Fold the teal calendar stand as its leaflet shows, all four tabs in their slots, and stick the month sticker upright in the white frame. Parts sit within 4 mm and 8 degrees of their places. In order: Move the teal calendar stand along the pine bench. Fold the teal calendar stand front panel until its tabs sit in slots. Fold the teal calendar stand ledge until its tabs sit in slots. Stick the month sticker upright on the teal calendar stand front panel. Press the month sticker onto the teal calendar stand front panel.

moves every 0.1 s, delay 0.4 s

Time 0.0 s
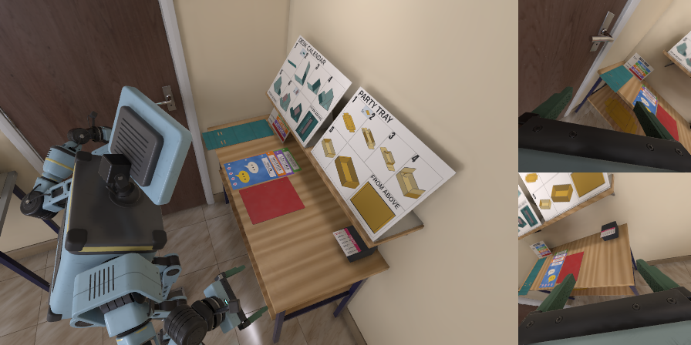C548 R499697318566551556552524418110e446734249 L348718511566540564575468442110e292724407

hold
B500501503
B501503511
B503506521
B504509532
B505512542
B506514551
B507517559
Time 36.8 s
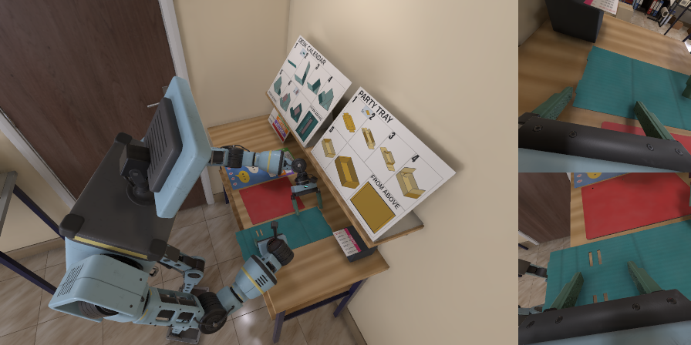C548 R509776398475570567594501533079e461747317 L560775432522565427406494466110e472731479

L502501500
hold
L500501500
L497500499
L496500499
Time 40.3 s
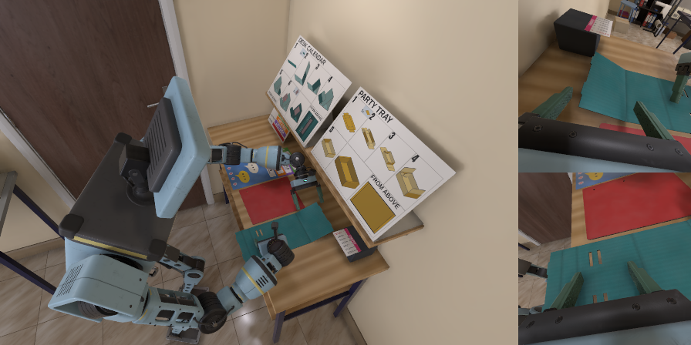C548 R509776399474569568594501534079e462747317 L561766434526558423406497466110e470730482

L493520503492499511500
L490512500493499512500
L484503496494500513500
L480495491495501515500
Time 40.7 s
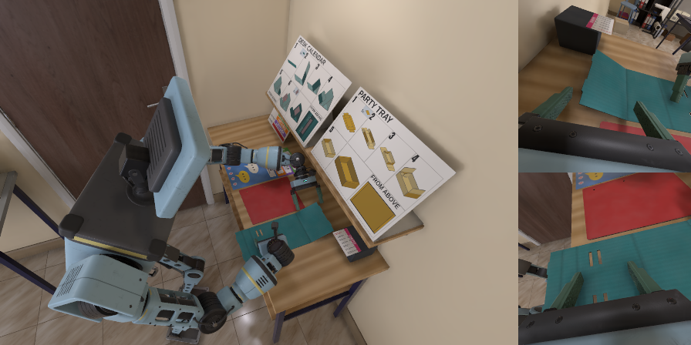C548 R509776399474569568594501534079e462747317 L560770435523555420407490466110e471731481

L479491488496501517500
L479490487497501517489
L478490487497502515500
L477491486498502513487
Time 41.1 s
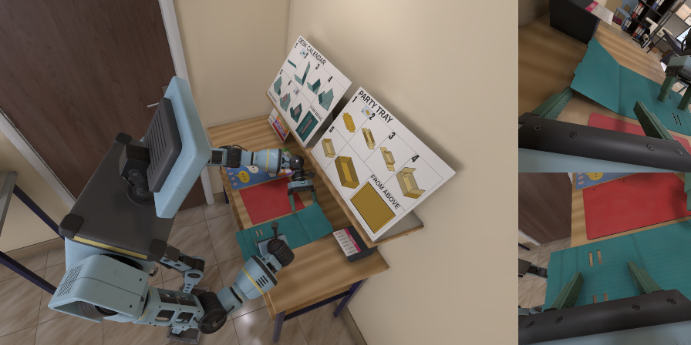C548 R509776399474569568594501534079e462747317 L553771433513551415411469467110e469732481

L477493486499502509500
L477494487501502505487
L476495488502502502500
L476496489503503499482
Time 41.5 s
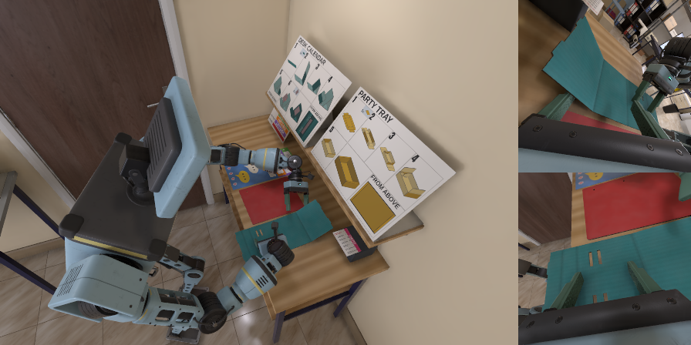C548 R509776399474569568594501534079e462747317 L543766427501550413420449470089e467732484

L476497488504503497500
L476497489505502494482
L478499491506501491500
L482501493505501489500
